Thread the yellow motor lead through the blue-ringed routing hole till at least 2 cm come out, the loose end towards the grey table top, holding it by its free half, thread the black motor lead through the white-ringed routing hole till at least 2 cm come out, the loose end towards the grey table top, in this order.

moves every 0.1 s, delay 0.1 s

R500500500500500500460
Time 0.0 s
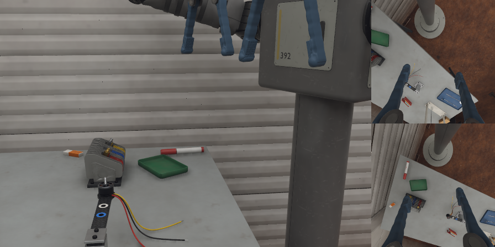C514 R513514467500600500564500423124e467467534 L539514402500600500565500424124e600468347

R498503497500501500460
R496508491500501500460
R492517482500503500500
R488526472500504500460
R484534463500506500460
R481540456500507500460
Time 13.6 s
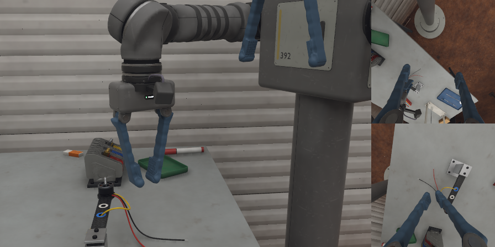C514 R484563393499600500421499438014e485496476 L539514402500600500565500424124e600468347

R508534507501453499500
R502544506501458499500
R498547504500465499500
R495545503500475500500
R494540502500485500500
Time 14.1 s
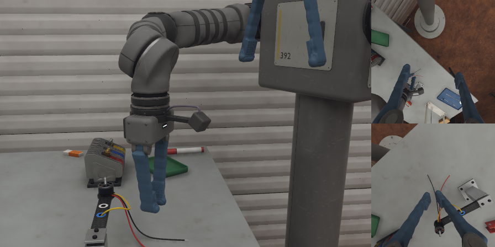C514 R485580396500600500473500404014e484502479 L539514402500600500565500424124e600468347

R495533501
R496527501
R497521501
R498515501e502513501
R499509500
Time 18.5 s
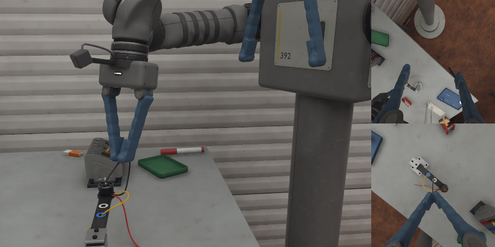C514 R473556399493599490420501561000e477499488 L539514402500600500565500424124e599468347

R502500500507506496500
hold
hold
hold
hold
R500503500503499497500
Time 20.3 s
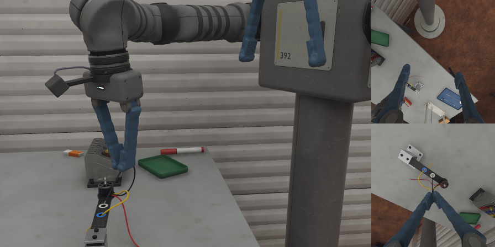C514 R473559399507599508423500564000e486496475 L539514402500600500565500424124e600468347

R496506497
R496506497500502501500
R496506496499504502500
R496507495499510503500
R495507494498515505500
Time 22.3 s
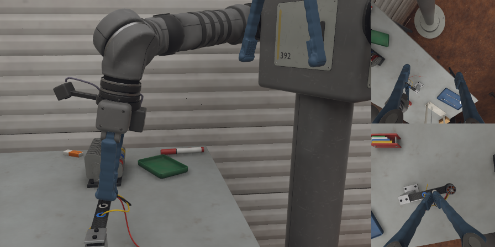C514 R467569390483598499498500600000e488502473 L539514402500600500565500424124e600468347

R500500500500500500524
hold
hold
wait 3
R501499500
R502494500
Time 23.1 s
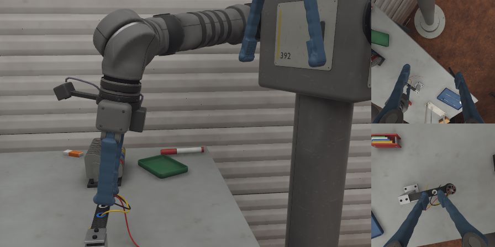C514 R467569390483598499498500600024e488502473 L539514402500600500565500424124e600468347

R503487500
R504480500
R507475500
R511470501
R516464502
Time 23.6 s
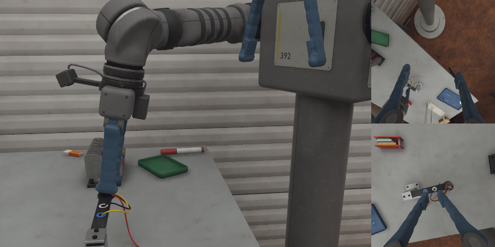C514 R469561390482598499499500600024e487497474 L539514402500600500565500424124e600468347

R521460503
R523458503
R520464502
R516473502
R510484501
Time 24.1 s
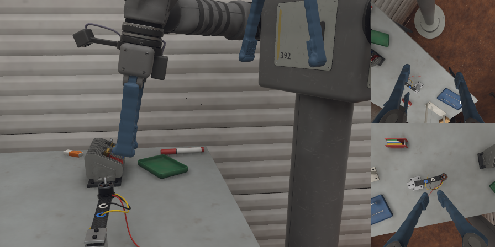C514 R477546391482598499499501600024e486488475 L539514402500600500565500424124e600468347

hold
R502497500
hold
hold
hold
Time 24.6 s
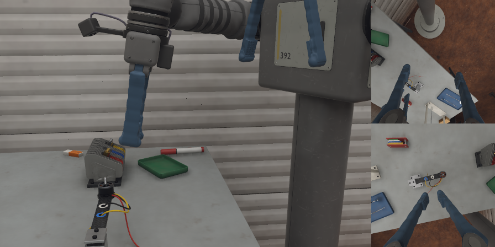C514 R478544391483598499499500600024e487486475 L539514402500600500565500424124e600468347

hold
hold
hold
hold
hold
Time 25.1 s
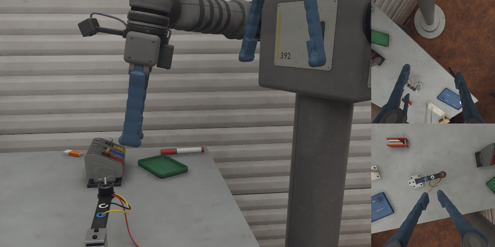C514 R478544391483598499498500600024e487486475 L539514402500600500565500424124e600468347

done
